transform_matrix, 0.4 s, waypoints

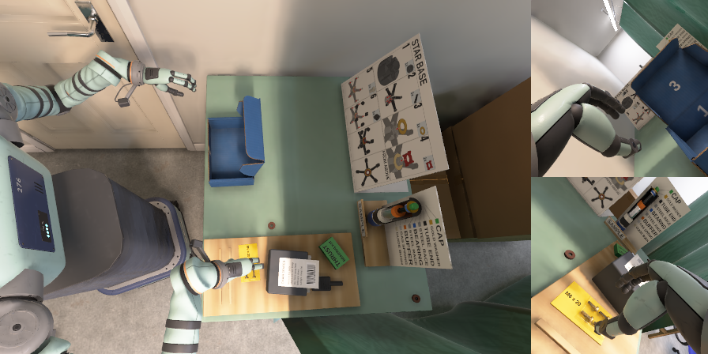R 484 -259 97, 12 -2 -99, 97 -22 12, 55, tips 13 5 105, 18 73 105, 4 73 105. L 476 250 194, 63 -23 -74, -70 25 -67, 43, tips 12 -11 104, 18 -67 106, 4 -67 105. Base. Camera 493 -245 930, 15 24 -96, 94 -33 7
right matrix: 0.223 0.968 0.118 0.484 0.975 -0.222 -0.023 -0.259 0.004 0.120 -0.993 0.097; gripper: 0.055; thumb: 0.013 0.005 0.105; index: 0.018 0.073 0.105; middle: 0.004 0.073 0.105
left matrix: -0.344 -0.698 0.628 0.476 -0.939 0.255 -0.231 0.250 0.002 -0.669 -0.743 0.194; gripper: 0.043; thumb: 0.012 -0.011 0.104; index: 0.018 -0.067 0.106; middle: 0.004 -0.067 0.105
base: 0.000 0.000 0.000

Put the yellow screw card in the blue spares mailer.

right matrix: 0.223 0.968 0.118 0.490 0.975 -0.222 -0.023 -0.259 0.003 0.120 -0.993 0.084; gripper: 0.056; index: 0.017 0.074 0.105
left matrix: -0.344 -0.698 0.628 0.476 -0.939 0.254 -0.232 0.250 0.002 -0.670 -0.743 0.194; thumb: 0.012 -0.011 0.105; index: 0.018 -0.067 0.105
